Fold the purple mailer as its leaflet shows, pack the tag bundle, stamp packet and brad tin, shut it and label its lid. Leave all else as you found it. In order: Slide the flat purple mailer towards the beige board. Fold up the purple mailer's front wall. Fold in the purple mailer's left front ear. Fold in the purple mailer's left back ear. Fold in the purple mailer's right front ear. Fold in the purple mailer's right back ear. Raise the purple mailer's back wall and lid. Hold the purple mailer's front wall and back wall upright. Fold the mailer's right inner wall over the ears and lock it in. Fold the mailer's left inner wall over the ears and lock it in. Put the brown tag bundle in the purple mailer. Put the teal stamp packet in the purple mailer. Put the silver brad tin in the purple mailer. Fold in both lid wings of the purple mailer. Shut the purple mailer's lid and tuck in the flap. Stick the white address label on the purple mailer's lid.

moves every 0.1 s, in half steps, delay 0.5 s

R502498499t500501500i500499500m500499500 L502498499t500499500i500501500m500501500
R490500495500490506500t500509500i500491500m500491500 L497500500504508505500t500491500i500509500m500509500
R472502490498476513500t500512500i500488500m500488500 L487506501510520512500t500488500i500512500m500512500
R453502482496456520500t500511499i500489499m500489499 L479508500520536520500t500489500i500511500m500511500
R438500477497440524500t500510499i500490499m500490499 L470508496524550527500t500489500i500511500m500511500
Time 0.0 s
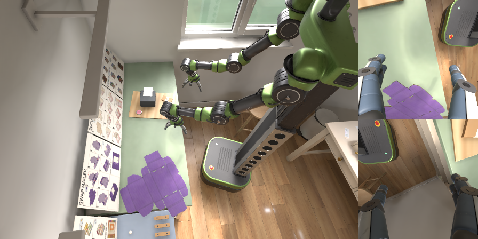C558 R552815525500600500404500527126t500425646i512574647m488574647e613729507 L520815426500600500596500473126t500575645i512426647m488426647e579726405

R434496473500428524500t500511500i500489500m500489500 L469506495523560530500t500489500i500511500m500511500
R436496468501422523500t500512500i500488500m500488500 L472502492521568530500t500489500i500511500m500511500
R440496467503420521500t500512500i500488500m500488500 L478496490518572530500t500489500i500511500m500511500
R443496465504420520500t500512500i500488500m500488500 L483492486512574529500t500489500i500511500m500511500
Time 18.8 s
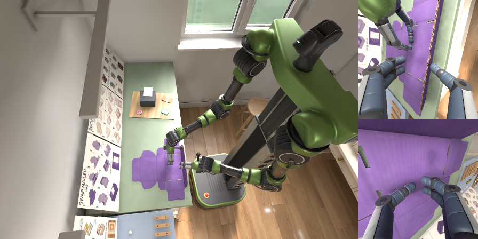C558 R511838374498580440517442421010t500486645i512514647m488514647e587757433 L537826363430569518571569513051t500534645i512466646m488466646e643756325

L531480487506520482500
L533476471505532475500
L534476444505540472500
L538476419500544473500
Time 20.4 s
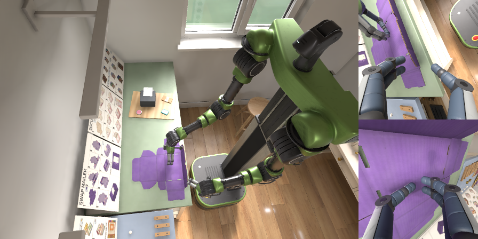C558 R511838374498580440517442421011t500486645i512514647m488514647e587757433 L548827333456577546567562460052t500536645i512466646m488466646e641756338

L445486519
L437484515
L436486524
L442488534
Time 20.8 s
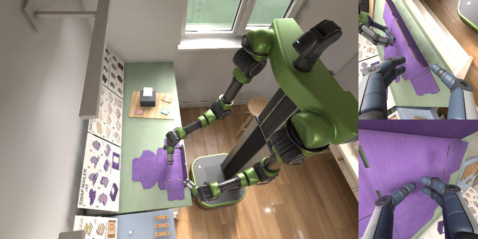C558 R511838374498580440517442421011t500486645i512514647m488514647e587757433 L542830335453569555553572454052t500536645i512466646m488466646e638757336

L454492548
L471496555t500499500
L485500558
L499504557
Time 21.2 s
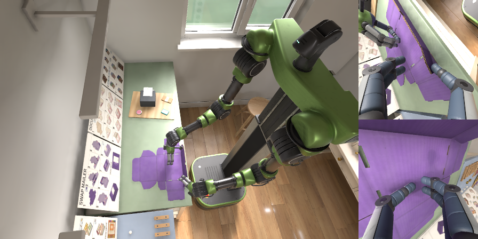C558 R511838374498580440517442421011t500486645i512514647m488514647e587757433 L533828339453569555553572454053t500536645i512466646m488466646e631758334

L509508550
L517512544
L520514535t500499500
L521514527
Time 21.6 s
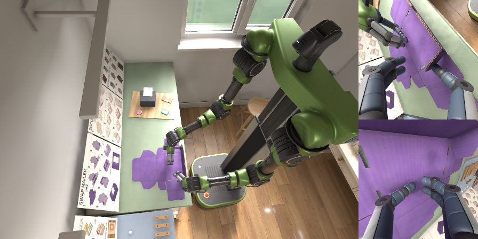C558 R511838374498580440517442421011t500486645i512514647m488514647e587757433 L526827346453570555553571454053t500536645i512466646m488466646e627758332

L509502511
L490482488
L478464453
L479454415
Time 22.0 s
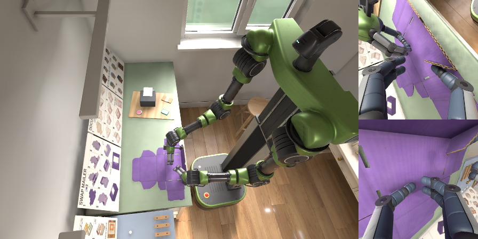C558 R511838374498580440517442421011t500486645i512514647m488514647e587757433 L528828354453570555553571454052t500535645i512466646m488466646e629758332

L489460411
L494474439t500501500
L498490473
hold
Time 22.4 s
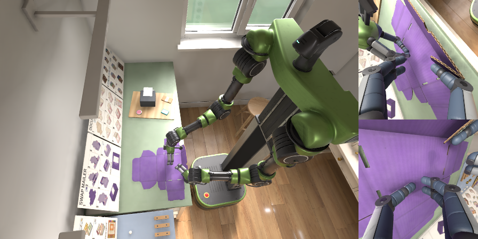C558 R511838374498580440517442421011t500486645i512514647m488514647e587757433 L529827355453569555552572454051t500535645i512466646m488466646e629758332

hold
hold
hold
hold
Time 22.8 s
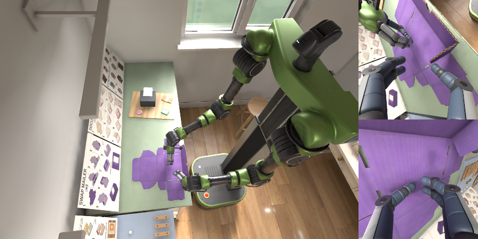C558 R511838374498580440517442421011t500486645i512514647m488514647e587757433 L527822343453569555553572454052t500535645i512466646m488466646e628758333

L496500501
L496502501
hold
hold
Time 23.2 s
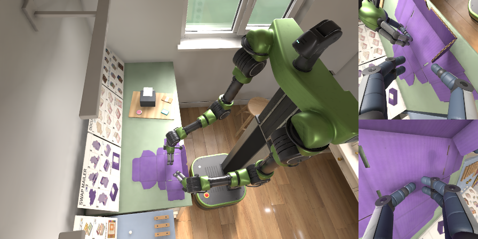C558 R511838374498580440517442421011t500486645i512514647m488514647e587757433 L527821342453569555553572454052t500536645i512466646m488466646e627758333

hold
L472514492498516507500
L443526483495534512500
L417538471492552518500
L409540462489560520500
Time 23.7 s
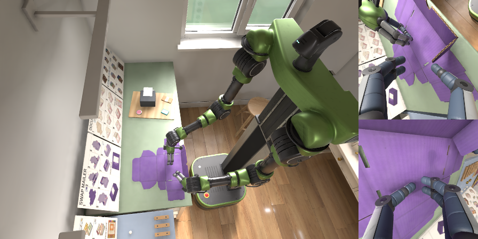C558 R511838374498580440517442421011t500486645i512514647m488514647e587757433 L526822342453569555553572454052t500536645i512466646m488466646e627758333

L414538456487560519500
L425532454486556517500
L441524456486548515500
L454518463488540513500
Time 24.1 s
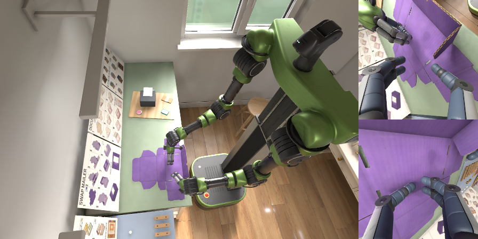C558 R511838374498580440517442421011t500486645i512514647m488514647e587757433 L519825340458568561541573446052t500536645i512466646m488466646e618758331

L472520480
L485522497495512504500
L495518515
L496508522
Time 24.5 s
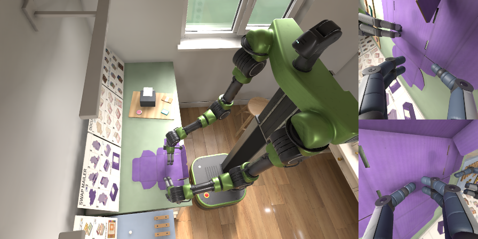C558 R511838374498580441517442421011t500486645i512514647m488514647e587757433 L506831333473568568512572432052t500536645i512466646m488466646e600756327

L497496521
L497488515
L498478513
L497472515
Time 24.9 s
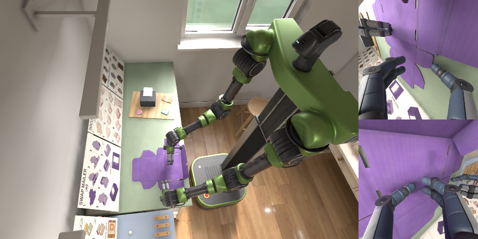C558 R511838374498580441517442421011t500486645i512514647m488514647e587757433 L503834331478569569502570429052t500535645i512466646m488466646e594754325

L497466524t500497500
L496464530t500495500
L495464536t500493500
L495474534503498500500t500491500
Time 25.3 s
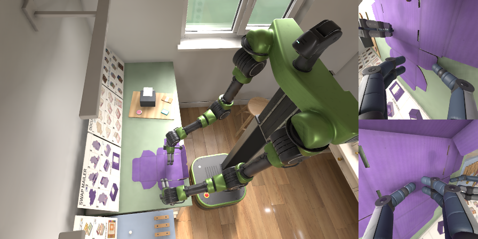C558 R511838374498580441517442421011t500486645i512514647m488514647e587757433 L503833333478570568502570428055t500538645i512466646m488466646e594754326

L497502500505488496500t500489500
L500532463509474492500t500489499
L497552460512464487500t500491499
L494552478512458487500
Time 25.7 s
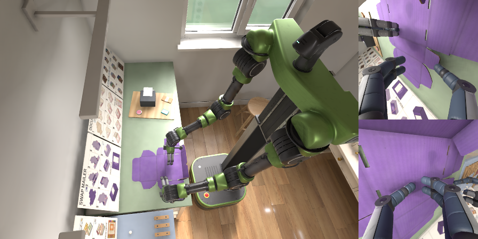C558 R511837374498581441517442420011t500486645i512514647m488514647e587757433 L502827336478571567502569428059t500542646i512466646m488466646e596755327

L490536504509458486500t500502500
L490518519508458488500t500505501
L488494526508458488500
L490476528509458486500t500504500
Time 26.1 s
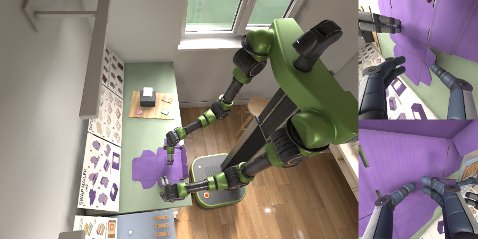C558 R511837374498580441517442421011t500486645i512514647m488514647e587757433 L502829333473570566512571430048t500531645i512466646m488466646e596755326

L488464535508460485500t500503500
L486460542507462486500t500501500
L486466554505472490500
L490478562
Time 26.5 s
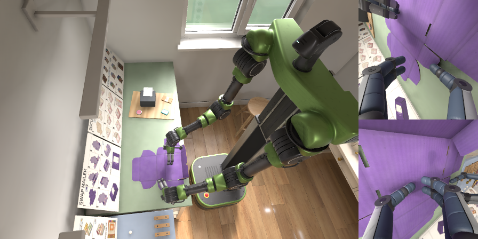C558 R511837374498580441517442421011t500485645i512514647m488514647e587757433 L500833334462569562534573440050t500534645i512466646m488466646e595754327

L493494565
L491510560
L492522552
L494528542
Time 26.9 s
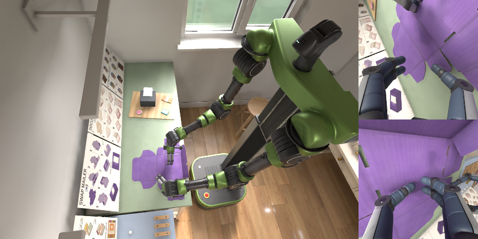C558 R511837374498580441517442421011t500485645i512514647m488514647e587757433 L498827340454570555551571452053t500536645i512466646m488466646e597755329

L496528532
L497520518
L499490496
L504462470
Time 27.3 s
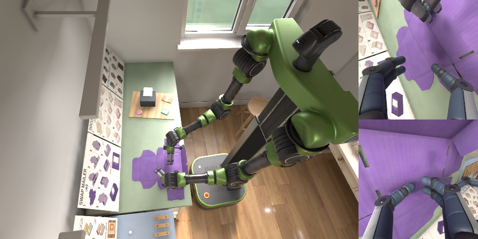C558 R511837374498580441517442421011t500485645i512514647m488514647e587757433 L496828350453570554553571454052t500536645i512466646m488466646e596755331

L506450439
L510456423
L507472435
hold
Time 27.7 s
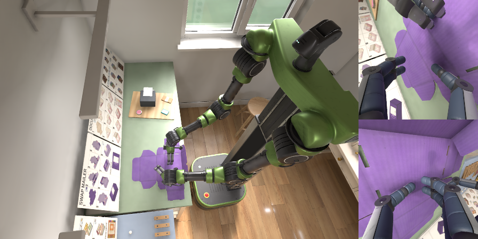C558 R511837374498580441517442421011t500485645i512514647m488514647e587757433 L496831354453570555553571454052t500536645i512466646m488466646e595755332

hold
hold
hold
L523488499501502502500
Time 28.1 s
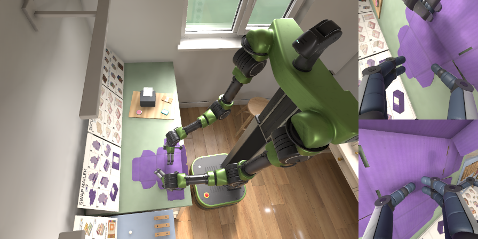C558 R511837374498580441517442421011t500485645i512514647m488514647e587757433 L497823343453569555553572454052t500536645i512466646m488466646e598755329

L540482492501504504500
L534500460498516513500
L508526427490532519500
L487546405480548520500
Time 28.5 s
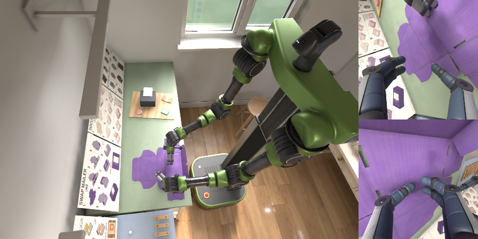C558 R511837374498580441517442421011t500485645i512514647m488514647e587757433 L497823342453569555553572454052t500536645i512466646m488466646e598755329

L481550408472558516500
L489542441474562512500
L500532482482560510500
L509524519494552508500
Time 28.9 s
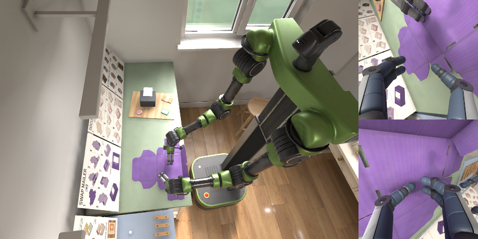C558 R511837374498580440517442421012t500485645i512514647m488514647e587757433 L502822336454567558545574449052t500536645i512466646m488466646e603756329

L513520536501540507500
L510520536502526506500
L505522530503512503500
L501518526
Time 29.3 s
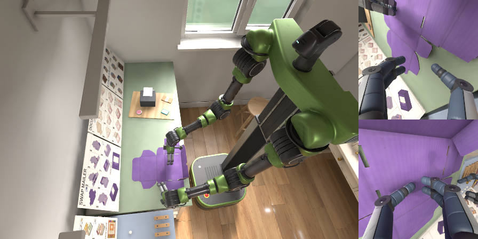C558 R511837374498580441517442420011t500485645i512514647m488514647e587757433 L500830325468572562517569430052t500536645i512466646m488466646e595754325

L497510524
L497498518
L499488514500500500500
L499480514
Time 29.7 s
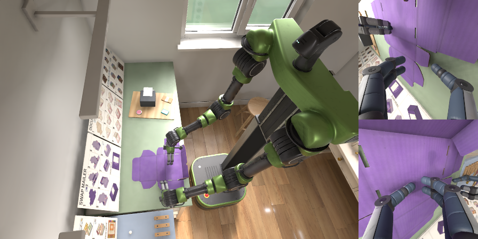C558 R511837374498580441517442421011t500485645i512514647m488514647e587757433 L502833330478570568501570428052t500536645i512466646m488466646e593754325

L499472517
L497466524
L496464530t500497500
L496464532
